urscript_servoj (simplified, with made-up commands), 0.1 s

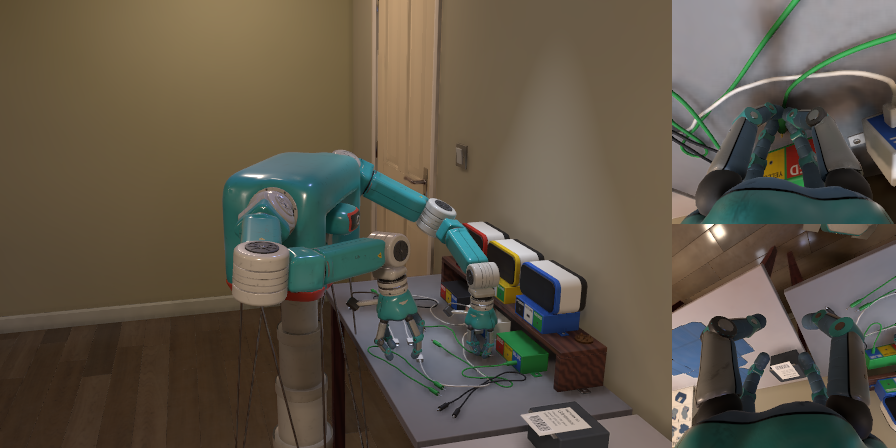R joints 43 84 -45 135 79 -81 10, 348 -332 215, 16 2 -99, 62 78 12, 55, tips 0 -34 123, 34 0 123, 0 34 123, -34 0 123. L joints 61 24 -75 73 66 -75 18, 477 102 16, 2 1 -100, -72 69 -1, 9, tips 0 6 122, 9 0 123, 0 -17 127, -12 0 127. Torso joints 507. Base. Camera 570 -1514 816, -28 92 -27, 96 29 -1
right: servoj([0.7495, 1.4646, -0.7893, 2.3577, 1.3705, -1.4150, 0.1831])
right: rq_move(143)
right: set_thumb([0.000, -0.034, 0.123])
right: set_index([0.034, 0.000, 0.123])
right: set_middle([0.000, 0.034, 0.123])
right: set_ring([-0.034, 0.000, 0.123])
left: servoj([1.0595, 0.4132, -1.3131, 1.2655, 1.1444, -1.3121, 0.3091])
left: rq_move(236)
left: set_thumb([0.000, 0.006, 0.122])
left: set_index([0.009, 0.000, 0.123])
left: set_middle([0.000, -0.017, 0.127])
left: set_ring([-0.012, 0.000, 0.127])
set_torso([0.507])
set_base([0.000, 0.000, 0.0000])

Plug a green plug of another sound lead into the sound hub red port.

right: servoj([0.7500, 1.4640, -0.7894, 2.3568, 1.3707, -1.4155, 0.1827])
right: set_thumb([0.000, -0.035, 0.123])
right: set_middle([0.000, 0.035, 0.123])
left: servoj([1.0575, 0.4104, -1.3131, 1.2613, 1.1431, -1.3119, 0.3162])
left: rq_move(255)
left: set_thumb([0.000, -0.007, 0.109])
left: set_index([0.000, 0.000, 0.118])
left: set_middle([0.000, -0.003, 0.122])
left: set_ring([-0.005, 0.000, 0.124])
set_base([0.000, 0.000, 0.0001])
